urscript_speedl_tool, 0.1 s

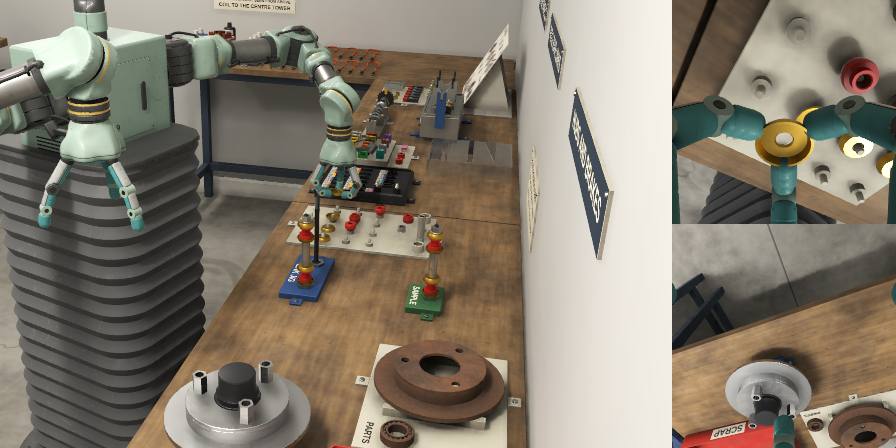R -356 492 1139, 0 100 0, 88 0 47, 142, tips 0 -82 147, 71 41 147, -71 41 147. L 25 722 1802, 0 100 0, 79 0 -61, 28, tips 0 22 131, 19 -11 131, -19 -11 131. Base. Camera 776, 1 40 91, 100 -3 0

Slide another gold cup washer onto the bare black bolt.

speedl(in_tool([0.000, 0.000, 0.000, 0.00, 0.00, 0.00]), a=5) # right
rq_move(0) # right
set_thumb([0.000, 0.000, 0.000]) # right
set_index([0.000, 0.000, 0.000]) # right
set_middle([0.000, 0.000, 0.000]) # right
speedl(in_tool([-0.212, 0.114, -0.125, 0.00, 0.00, 0.00]), a=5) # left
rq_move(231) # left
set_thumb([0.000, 0.000, 0.000]) # left
set_index([0.000, 0.000, 0.000]) # left
set_middle([0.000, 0.000, 0.000]) # left
set_base([0.000, 0.000, 0.00])
